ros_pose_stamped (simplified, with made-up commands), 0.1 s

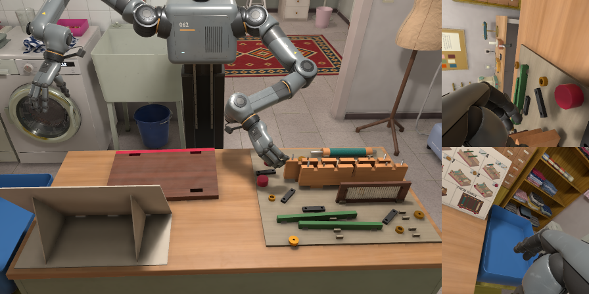R 424 -510 224, 0 0 -100, 91 -42 0, 96, tips 17 -13 122, 29 106 123, 6 107 125, -18 107 121. L 612 251 107, 0 75 -67, -100 1 0, 31, tips 17 -23 124, 26 -71 124, 6 -71 125, -15 -71 121. Base. Camera 1529 21 839, -80 4 -60, 4 100 1
right_pose: {position: {x: 0.4243, y: -0.5098, z: 0.2245}, orientation: {x: 0.844, y: 0.537, z: 0.000, w: 0.003}}
right_gripper: {position: 0.0960}
right_thumb: {thumb_x: 0.0169, thumb_y: -0.0127, thumb_z: 0.1219}
right_index: {index_x: 0.0291, index_y: 0.1060, index_z: 0.1235}
right_middle: {middle_x: 0.0056, middle_y: 0.1070, middle_z: 0.1246}
right_ring: {ring_x: -0.0180, ring_y: 0.1068, ring_z: 0.1211}
left_pose: {position: {x: 0.6124, y: 0.2511, z: 0.1067}, orientation: {x: -0.643, y: 0.647, z: 0.289, w: 0.289}}
left_gripper: {position: 0.0311}
left_thumb: {thumb_x: 0.0171, thumb_y: -0.0232, thumb_z: 0.1236}
left_index: {index_x: 0.0257, index_y: -0.0707, index_z: 0.1243}
left_middle: {middle_x: 0.0056, middle_y: -0.0709, middle_z: 0.1251}
left_ring: {ring_x: -0.0147, ring_y: -0.0711, ring_z: 0.1211}
base: {forward: 0.0000, left: 0.0000, turn_left: 0.000}

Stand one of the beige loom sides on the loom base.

right_pose: {position: {x: 0.4247, y: -0.5096, z: 0.2245}, orientation: {x: 0.844, y: 0.537, z: 0.000, w: 0.002}}
left_pose: {position: {x: 0.6131, y: 0.2622, z: 0.0945}, orientation: {x: -0.643, y: 0.647, z: 0.289, w: 0.289}}
left_gripper: {position: 0.0313}
left_thumb: {thumb_x: 0.0172, thumb_y: -0.0229, thumb_z: 0.1237}
left_index: {index_x: 0.0254, index_y: -0.0709, index_z: 0.1243}
left_middle: {middle_x: 0.0056, middle_y: -0.0708, middle_z: 0.1251}
left_ring: {ring_x: -0.0152, ring_y: -0.0710, ring_z: 0.1211}
